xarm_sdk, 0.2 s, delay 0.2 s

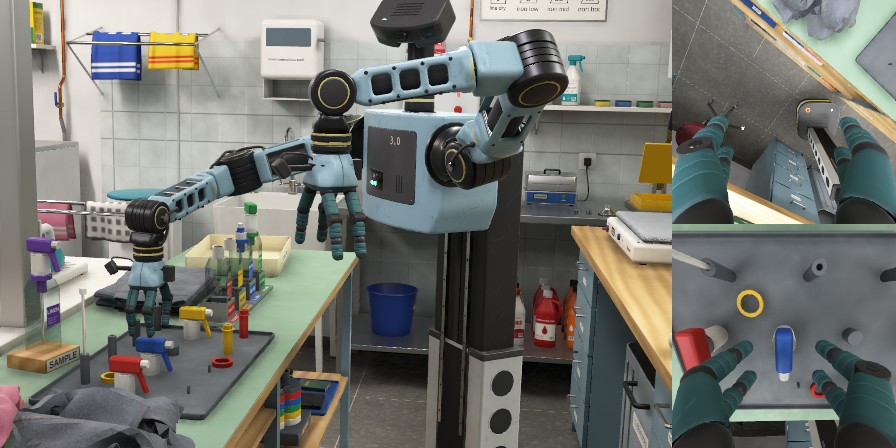R 568 -170 107, 0 0 -100, -59 -81 0, 64, tips 19 -40 131, 19 41 131, -19 40 131, -19 -40 131. L 429 369 362, 0 0 -100, 0 -100 0, 112, tips 19 66 131, 19 -66 131, -19 -66 131, -19 66 131. Base. Camera 979 1504 599, -44 -88 -16, -90 44 2
right.set_servo_cartesian([567.7, -170.2, 107.4, 179.8, -0.2, -35.9])
right.set_gripper_position(488)
right.move_thumb(18.7, -39.8, 131.3)
right.move_index(18.6, 40.5, 131.0)
right.move_middle(-18.6, 40.0, 131.1)
right.move_ring(-18.6, -39.5, 130.9)
left.set_servo_cartesian([428.9, 368.8, 361.8, 179.9, 0.1, 0.0])
left.set_gripper_position(850)
left.move_thumb(18.6, 66.1, 131.0)
left.move_index(18.6, -66.1, 131.0)
left.move_middle(-18.6, -66.1, 131.0)
left.move_ring(-18.6, 66.1, 131.0)
base.move(0.0, 0.0, 0.0)

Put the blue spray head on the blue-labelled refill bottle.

right.set_servo_cartesian([567.8, -170.2, 89.0, 179.8, -0.2, -35.9])
right.set_gripper_position(292)
right.move_thumb(18.7, -26.0, 131.4)
right.move_index(18.6, 27.1, 131.1)
right.move_middle(-18.6, 26.7, 131.2)
right.move_ring(-18.6, -26.2, 131.0)
left.set_servo_cartesian([428.8, 368.8, 361.9, 179.9, 0.1, 0.0])
